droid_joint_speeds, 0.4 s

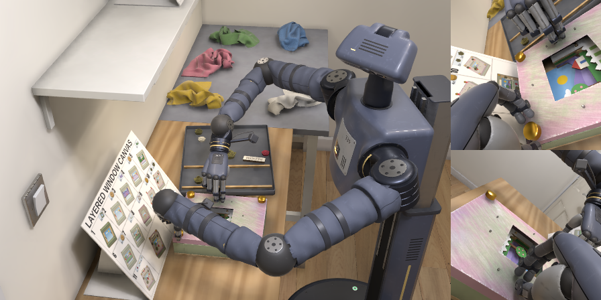R joints 70 59 -87 115 100 -33 -34, 453 -98 85, 8 25 -96, 24 93 26, 1, tips 15 40 123, 24 56 125, 6 56 126, -10 40 66, -21 39 60. L joints 74 23 -77 69 104 -68 -55, 586 33 86, 0 0 -100, 5 100 0, 31, tips 15 -23 124, 24 -70 125, 7 -69 125, -10 -41 60, -22 -41 55. Torso joints 658. Base. Camera 554 1149 1165, -8 -81 -59, -99 11 -2

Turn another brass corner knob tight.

[0.00, 0.00, 0.00, 0.00, 0.00, 0.00, 0.00, 0.79, 0.000, 0.000, 0.000, 0.000, 0.000, 0.000, 0.000, 0.000, 0.000, 0.000, 0.000, 0.000, 0.000, 0.000, 0.000, 0.10, 0.28, -0.30, 0.68, -0.83, 0.63, 1.88, 0.67, 0.000, 0.000, 0.000, -0.002, 0.000, 0.000, 0.000, -0.003, 0.000, 0.001, 0.000, 0.008, 0.002, 0.005, 0.011, 0.001, 0.000, 0.000, 0.000]
